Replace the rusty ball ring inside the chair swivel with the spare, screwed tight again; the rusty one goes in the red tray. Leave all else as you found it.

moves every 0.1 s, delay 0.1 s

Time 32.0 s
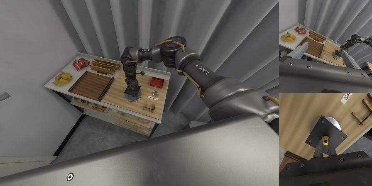C556 R485653365500600500542500409016e537559344 L376567297527530591595479479110e355590192 E487556

R500499500500557500500e499500500
R500499499500558500500e500501500
R500500499500558500500e499499500
R501500500500558500500e500500500
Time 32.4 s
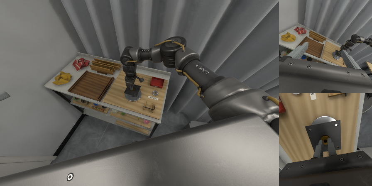C556 R485652365500600500463500407016e537559344 L376567297527530591595479479110e355590192 E487556

R500500500500556500500e501501499
R500500500500551500500
R500500500500544500500
R501501500500527500500
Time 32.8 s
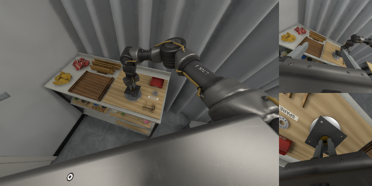C556 R485652365500600500407500464016e537561343 L376567297527530591595479479110e356590192 E487556

hold
R501500500500502500500
R500499500500500501484
hold
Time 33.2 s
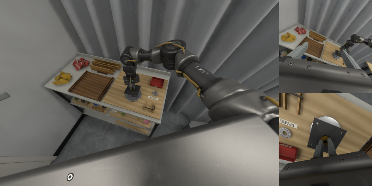C556 R485652365500600500404500473016e537562343 L376567297527530591595479479110e356590192 E487556

R500500500
R499500500500500500500
R500500500500497500500
R500500500500483500500e498493501
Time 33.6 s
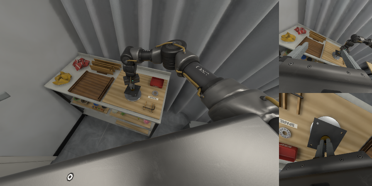C556 R485652365500600500404500473008e537562343 L376567297527530591595479479110e355590192 E487556

R499500500500467500500
R500500500500454500500
R500500500500446500500
R500500500500443500500e495485500
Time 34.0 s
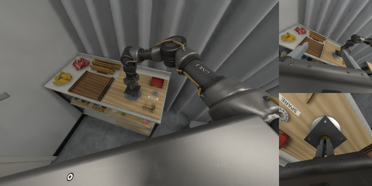C556 R485652365500600500429500430008e537559344 L376566297527530591595479479110e355590192 E487556

R500500500500442500500
R500500500500443500500
R500500500500443500500
R500500500500443500500e492484498
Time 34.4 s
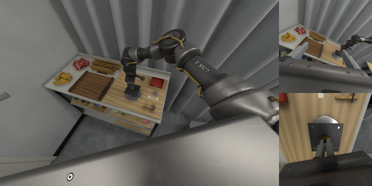C556 R485652365500600500512500401008e534552343 L376567297527530591595479479110e355590192 E487556

R500500500500442500500e493488499
R500500500501442500500e498495498
R500500500501443500500e500499501
R500500501500443500500e499499500
